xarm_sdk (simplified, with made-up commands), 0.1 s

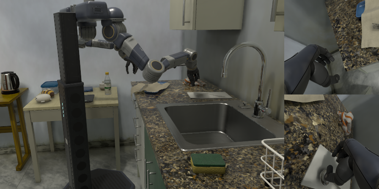R 574 -306 973, 17 -21 -96, 62 79 -6, 14, tips 17 26 107, 17 68 108, 6 44 74, -10 40 66, -22 39 59. L 461 299 985, -7 2 -100, -97 25 7, 40, tips 15 -19 125, 21 -75 126, 4 -74 125, -12 -75 122, -27 -76 109. Base. Camera -464 -1366 1334, 51 82 -27, 85 -53 -1
right.set_servo_cartesian([573.8, -305.8, 972.6, -176.4, 15.1, 142.8])
right.set_gripper_position(128)
right.move_thumb(17.4, 26.2, 106.8)
right.move_index(17.4, 67.7, 108.0)
right.move_middle(6.5, 43.6, 74.1)
right.move_ring(-10.3, 40.3, 65.8)
right.move_little(-21.5, 38.6, 59.4)
left.set_servo_cartesian([461.0, 298.8, 985.3, 176.0, 0.1, -104.5])
left.set_gripper_position(355)
left.move_thumb(15.1, -19.4, 124.6)
left.move_index(20.9, -74.6, 125.6)
left.move_middle(3.9, -74.4, 125.1)
left.move_ring(-12.4, -74.9, 121.7)
left.move_little(-27.5, -76.5, 109.4)
base.move(0.0, 0.0, 0.0)

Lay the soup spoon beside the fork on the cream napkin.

right.set_servo_cartesian([594.9, -352.2, 971.2, -176.6, 14.9, 134.5])
right.set_gripper_position(127)
right.move_thumb(17.3, 26.1, 106.8)
right.move_index(17.5, 67.8, 107.9)
right.move_middle(6.5, 43.8, 73.5)
right.move_ring(-10.3, 40.7, 65.2)
right.move_little(-21.2, 38.6, 59.5)
left.set_servo_cartesian([460.9, 298.7, 985.8, 176.0, 0.0, -104.5])
left.set_gripper_position(357)
left.move_thumb(15.1, -19.7, 124.6)
left.move_index(21.0, -74.7, 125.3)
left.move_middle(3.8, -74.2, 125.0)
left.move_ring(-12.4, -75.0, 121.7)
left.move_little(-27.4, -76.6, 109.4)
base.move(-0.1, 0.0, 0.0)
